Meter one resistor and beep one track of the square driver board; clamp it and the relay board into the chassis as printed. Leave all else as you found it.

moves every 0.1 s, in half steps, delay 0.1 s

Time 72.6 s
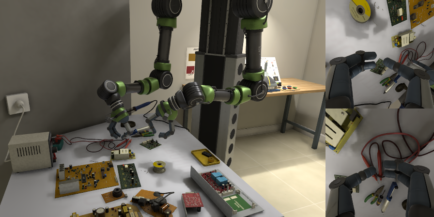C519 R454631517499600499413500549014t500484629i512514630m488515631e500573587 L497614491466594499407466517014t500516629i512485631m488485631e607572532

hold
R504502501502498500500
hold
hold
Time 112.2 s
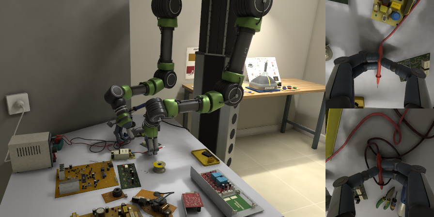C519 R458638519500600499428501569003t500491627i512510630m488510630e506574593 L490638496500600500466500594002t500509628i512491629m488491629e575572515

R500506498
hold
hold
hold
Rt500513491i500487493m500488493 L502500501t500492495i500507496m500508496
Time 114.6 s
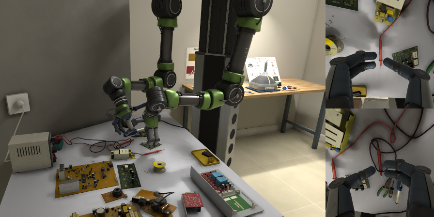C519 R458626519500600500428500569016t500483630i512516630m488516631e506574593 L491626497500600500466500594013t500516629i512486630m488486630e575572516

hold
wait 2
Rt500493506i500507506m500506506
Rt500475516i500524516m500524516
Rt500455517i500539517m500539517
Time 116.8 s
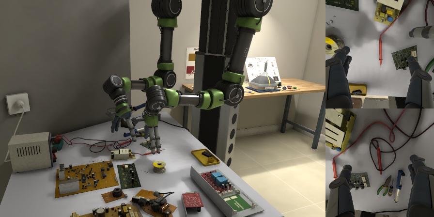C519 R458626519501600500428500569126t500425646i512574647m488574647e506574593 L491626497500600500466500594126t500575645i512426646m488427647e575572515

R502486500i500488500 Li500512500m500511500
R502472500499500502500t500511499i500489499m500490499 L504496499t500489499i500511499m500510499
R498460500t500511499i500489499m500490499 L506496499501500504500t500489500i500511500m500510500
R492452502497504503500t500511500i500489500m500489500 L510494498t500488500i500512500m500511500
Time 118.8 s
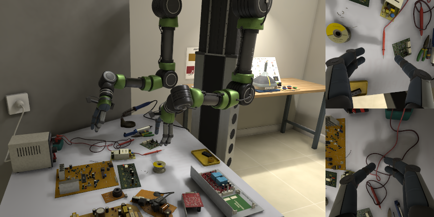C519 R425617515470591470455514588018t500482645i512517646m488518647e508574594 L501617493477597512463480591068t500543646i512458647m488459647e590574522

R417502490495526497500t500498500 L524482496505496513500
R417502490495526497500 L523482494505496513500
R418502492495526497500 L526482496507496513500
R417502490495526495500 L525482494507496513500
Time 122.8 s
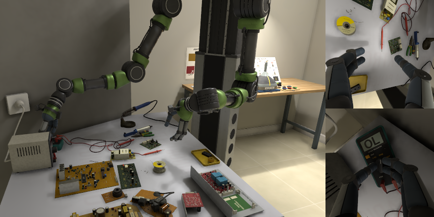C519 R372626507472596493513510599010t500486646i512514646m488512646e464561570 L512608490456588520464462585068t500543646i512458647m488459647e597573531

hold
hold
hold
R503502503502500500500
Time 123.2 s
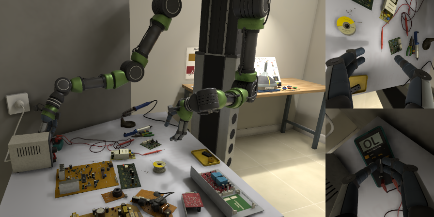C519 R372625507473596500514503599011t500486646i512514646m488514647e463560568 L512608490456588520464462585068t500543646i512458647m488459647e597573531

hold
hold
Rt500504500i500497501m500497501
Rt500505500i500496500m500493499
Rt500505500i500495500m500492499
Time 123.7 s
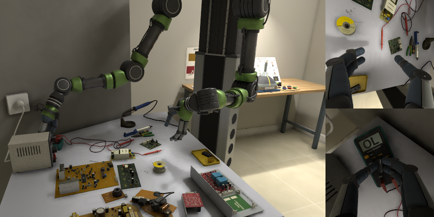C519 R372625507473596501514503599011t500486646i512513647m488514648e463560568 L512608490456588520464462585068t500543646i512458647m488459647e597573531

Rt500505500i500494500m500492499
Rt500501500i500495500m500498499
Ri500495500
Rt500509496i500495497m500491496
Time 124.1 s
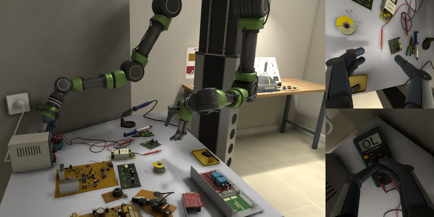C519 R372625507473596501514503599002t500490646i512508647m488510648e463560568 L512608490456588520464462585068t500543646i512458647m488459647e597573531

Rt500516492i500490495m500485494
Rt500522488i500485492m500480491
Rt500517490i500487493m500481491
Rt500515492
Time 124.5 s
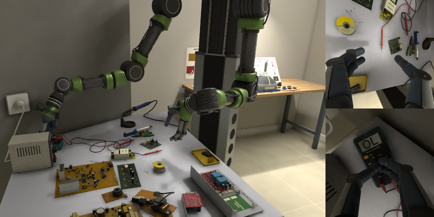C519 R372625507473596501514503599000t500496643i512506646m488509647e463560568 L512608490456588520464462585068t500543646i512458647m488459647e597573531

Rt500515491i500486493
R504502499500506500500
R504502499500512498500
R504502499498524499500
R504502499498534499500
R504502499497542497500
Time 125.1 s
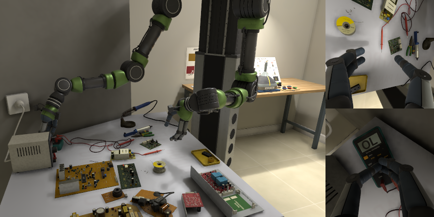C519 R372625507473596502519503598000t500496643i512506646m488509647e464560567 L512608490456588520464462585068t500543646i512458647m488459647e597573531

R503502497497546497500
R503502497495548495500
R503502497495548495500
R501502498492548494500
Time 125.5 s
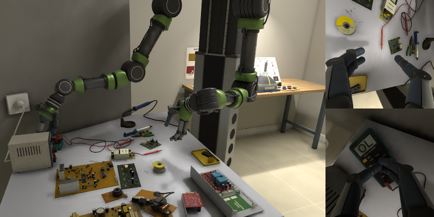C519 R372625507475597507540504591000t500496643i512506646m488509647e465560566 L512608490456588520464462585068t500543646i512458647m488459647e597573531

R501504498492546494500
R501504498493540496500
R501504498493530498500
R503504497495520497500
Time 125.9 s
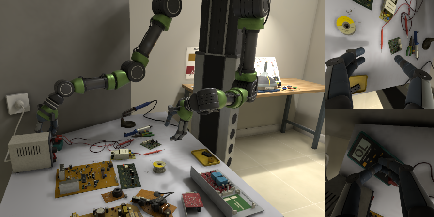C519 R372625507480598509561505579000t500496643i512506646m488509647e464559565 L512608490456588520464462585068t500543646i512458647m488459647e597573531

hold
R503504495498504499500
hold
hold
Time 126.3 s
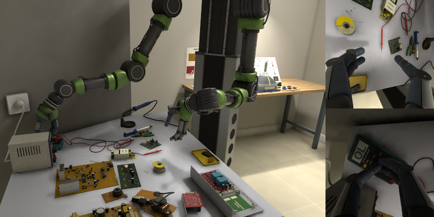C519 R372625507481598509568506573000t500496643i512506646m488509647e464559564 L512608490456588520464462585068t500543646i512458647m488459647e597573531

hold
R500500500500500500500
hold
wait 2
R502498500500500500500
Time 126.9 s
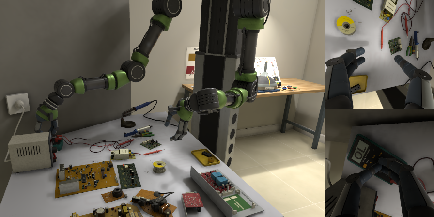C519 R372625507481598510568506573000t500496643i512506646m488509647e465559564 L512608490456588520464462585068t500543646i512458647m488459647e597573531

hold
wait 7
Rt500510495i500491496m500487494
Rt500497500i500502499m500499498
Rt500487502i500511501m500507499
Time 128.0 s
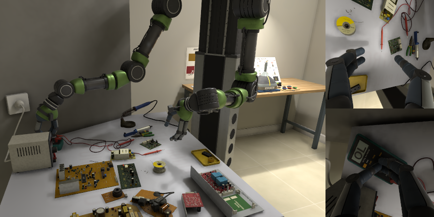C519 R372625507481598510568506573000t500496643i512506646m488509647e465559564 L512608490456588520464462585068t500543646i512458647m488459647e597573531

R500498502t500484502i500513501m500509499
R500498502t500484503m500510501
Rt500493501m500505500
Rt500499500i500501500m500502500
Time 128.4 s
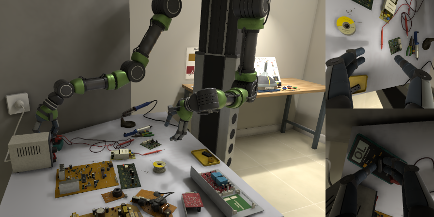C519 R372625507481598510568506573018t500482645i512517646m488517646e465559564 L512608490456588520464462585068t500543646i512458647m488459647e597573531

R502498501
R502500500
R503502497498500499500t500501500
R503496497
R505488497
R510470498499494502500
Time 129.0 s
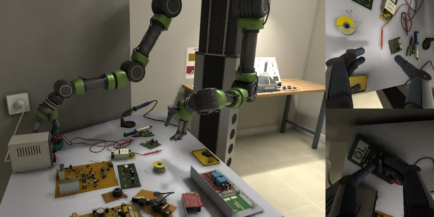C519 R372625507481598509568506573020t500481645i512518646m488518646e464559564 L512608490456588520464462585068t500543646i512458647m488459647e597573531

R516454498500488506500
R520444499499482511500
R520444499499478513500
R516458500
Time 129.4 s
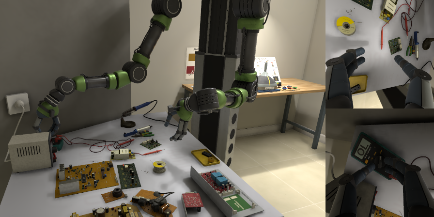C519 R373620507479597508564508576020t500481645i512518646m488518646e467561566 L512608490456588520464462585068t500543646i512458647m488459647e597573531

hold
R504488501500496502500
hold
hold
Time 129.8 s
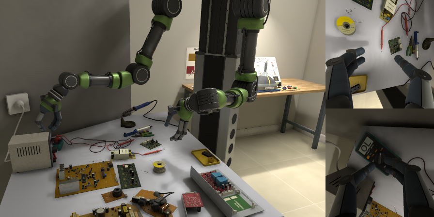C519 R375615506474596506558511581020t500481645i512518646m488518646e470563568 L512608490456588520464462585068t500543646i512458647m488459647e597573531

hold
R517500504499494502500t500498500i500502500m500502500
R537502507495484503500
R569506513489472507500
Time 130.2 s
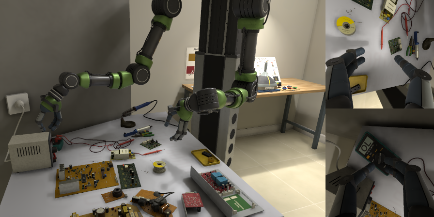C519 R376615507474596505557511582022t500480645i512519646m488519646e471563568 L512608490456588520464462585068t500543646i512458647m488459647e597573531

R598508519484460510500
R619510523481452513500
R629510527479446514500
R633512526479444514500
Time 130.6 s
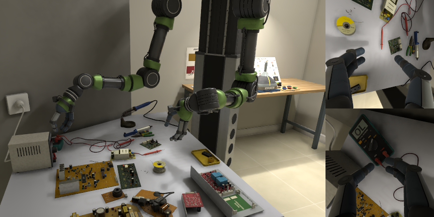C519 R390617509469595492538520590024t500479645i512520646m488520646e483570577 L512608490456588520464462585068t500543646i512458647m488459647e597573531

R633512526483446513500
R636512525488446511500
R638512525496448509500
R643512526502448510500
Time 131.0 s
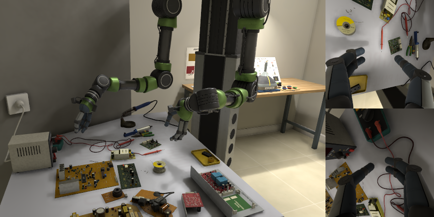C519 R411618512468591475509530595024t500479645i512520646m488520646e501574590 L512608490456588520464462585068t500543646i512458647m488459647e597573531

R645514525506448509500
R645514525506450509500
R645514525508450508500
R640514524510450506500
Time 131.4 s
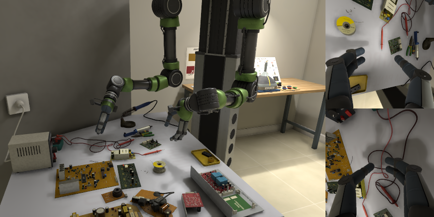C519 R433621516471590469481527595024t500479645i512520646m488520646e515573599 L512608490456588520464462585068t500543646i512458647m488459647e597573531

R638512523515450500500
R631512520523452494500
R625510520530456488500
R618510518537458484500
